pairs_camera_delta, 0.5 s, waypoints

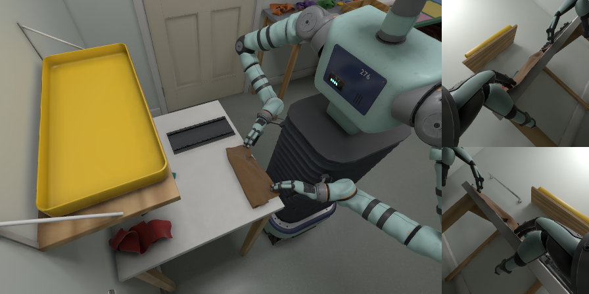R 123 -10 916, -41 87 28, -42 9 -90, 74, tips 13 -5 105, 17 81 105, 3 82 106. L 217 162 794, -66 39 64, 74 46 49, 77, tips 13 5 105, 18 -84 105, 4 -84 105. Base. Camera 709, 3 -59 -80

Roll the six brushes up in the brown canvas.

R: position x=-6 y=-3 z=-6 rotation rx=+1.2 ry=+0.9 rz=-0.7 grip=-1 thumb thumb_x=+0 thumb_y=+0 thumb_z=+0 index index_x=+1 index_y=+0 index_z=+0 middle middle_x=+1 middle_y=+0 middle_z=-1 | L: position x=+0 y=+1 z=+1 rotation rx=+0.0 ry=+0.1 rz=-0.5 grip=-15 thumb thumb_x=+0 thumb_y=+0 thumb_z=+0 index index_x=+0 index_y=+5 index_z=+1 middle middle_x=+0 middle_y=+5 middle_z=+1 | base forward=+0 left=+0 turn_left=+0.0
